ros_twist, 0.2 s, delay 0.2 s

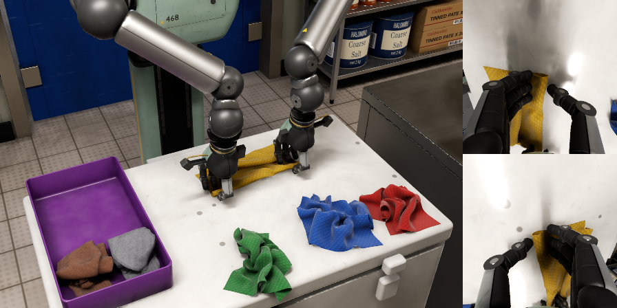R 515 -100 871, -21 0 -98, -98 1 21, 23, tips 0 -21 144, 23 20 146, 0 20 146, -23 21 146. L 503 113 871, -20 2 -98, 98 -1 -20, 24, tips 0 21 144, 23 -20 146, 0 -20 146, -23 -20 146. Base. Camera 1491 -527 1780, -72 34 -60, 43 90 0

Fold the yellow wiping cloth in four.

right_twist: {linear: {x: -0.010, y: 0.001, z: -0.002}, angular: {x: 0.00, y: 0.00, z: 0.00}}
right_gripper: {position: 0.013}
right_thumb: {thumb_x: 0.000, thumb_y: 0.007, thumb_z: -0.001}
right_index: {index_x: 0.000, index_y: -0.005, index_z: 0.002}
right_middle: {middle_x: 0.000, middle_y: -0.007, middle_z: -0.001}
right_ring: {ring_x: 0.000, ring_y: 0.000, ring_z: 0.000}
left_twist: {linear: {x: -0.011, y: 0.001, z: -0.003}, angular: {x: 0.00, y: 0.00, z: 0.00}}
left_gripper: {position: 0.009}
left_thumb: {thumb_x: 0.000, thumb_y: -0.013, thumb_z: -0.007}
left_index: {index_x: 0.000, index_y: 0.018, index_z: -0.004}
left_middle: {middle_x: 0.000, middle_y: 0.011, middle_z: -0.003}
left_ring: {ring_x: 0.000, ring_y: 0.008, ring_z: -0.002}
cmd_vel: {linear: {x: 0.000, y: 0.000}, angular: {z: 0.00}}
